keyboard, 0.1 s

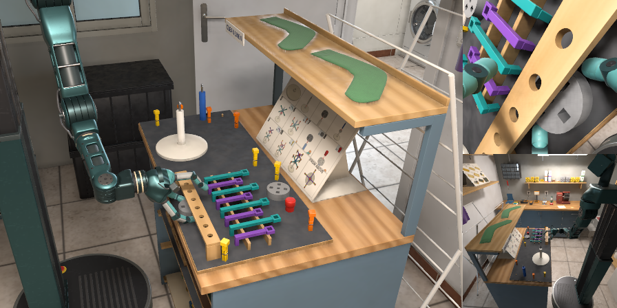R -105 788 1078, 72 65 25, -61 76 -21, 90, tips 0 -53 153, 46 27 153, -46 27 152. Base. Camera 834, 0 51 86, 100 -1 0

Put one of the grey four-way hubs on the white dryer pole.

> d2 r1 w1 middle 1 0 1
